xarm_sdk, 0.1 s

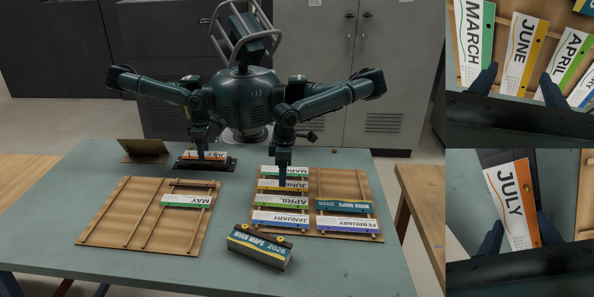R 296 -115 48, 0 1 -100, 100 1 0, 55. L 417 176 55, 0 -1 -100, 100 2 0, 70. Base. Camera 1318 209 696, -84 -21 -51, -20 98 -7
right.set_servo_cartesian([295.6, -114.6, 47.9, 179.8, -0.4, 90.6])
right.set_gripper_position(426)
left.set_servo_cartesian([416.5, 176.0, 54.7, 179.8, 0.8, 90.9])
left.set_gripper_position(542)
base.move(0.0, 0.0, 0.0)

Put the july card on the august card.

right.set_servo_cartesian([295.6, -114.6, 42.3, 179.8, -0.4, 90.7])
right.set_gripper_position(379)
